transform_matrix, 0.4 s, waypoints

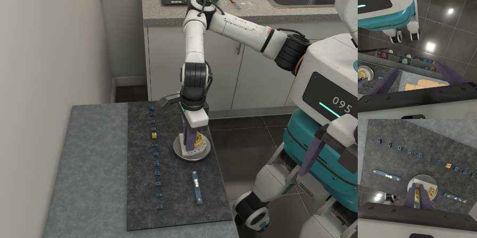R 416 -235 925, 1 0 -100, -22 -98 0, 13. L 322 137 1094, 0 0 -100, 0 100 0, 128. Camera 746 226 1584, -38 -61 -70, -86 51 3
right matrix: 0.975 -0.221 0.006 0.416 -0.221 -0.975 0.004 -0.235 0.005 -0.005 -1.000 0.925; gripper: 0.013
left matrix: -1.000 0.000 0.000 0.322 0.000 1.000 0.000 0.137 0.000 0.000 -1.000 1.094; gripper: 0.128

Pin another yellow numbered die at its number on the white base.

right matrix: 0.975 -0.222 0.006 0.416 -0.222 -0.975 0.004 -0.236 0.005 -0.005 -1.000 0.922; gripper: 0.028
left matrix: -1.000 0.001 0.000 0.322 0.001 1.000 0.000 0.137 0.000 0.000 -1.000 1.094
